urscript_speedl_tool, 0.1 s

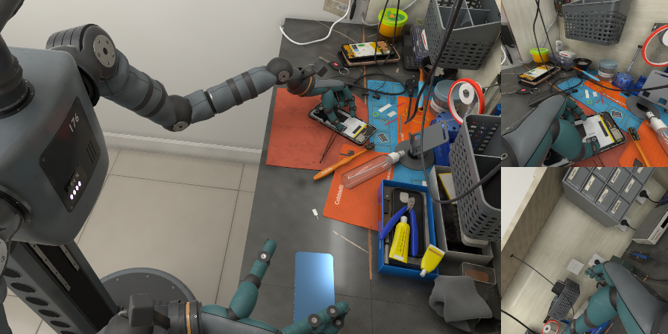R 67 508 230, 70 -7 71, 72 9 -69, 96, tips 15 -12 123, 21 106 124, 4 106 125, -13 107 122, -28 104 102. L 241 752 769, 49 76 -43, -68 2 -73, 31, tips 19 -13 125, 15 -73 125, 6 -45 63, -10 -43 56, -21 -42 51. Camera 1533, 0 78 63, 100 0 0

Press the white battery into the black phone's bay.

speedl(in_tool([0.000, 0.000, 0.000, 0.00, 0.00, 0.00]), a=5) # right
rq_move(0) # right
set_thumb([0.000, 0.000, 0.000]) # right
set_index([0.000, 0.000, 0.000]) # right
set_middle([0.000, 0.000, 0.000]) # right
set_ring([0.000, 0.000, 0.000]) # right
set_little([0.000, 0.000, 0.000]) # right
speedl(in_tool([0.019, 0.004, -0.033, 0.00, 0.00, 0.00]), a=5) # left
rq_move(215) # left
set_thumb([0.000, 0.000, 0.000]) # left
set_index([0.000, 0.000, 0.000]) # left
set_middle([0.000, 0.000, 0.000]) # left
set_ring([0.000, 0.000, 0.000]) # left
set_little([0.000, 0.000, 0.000]) # left
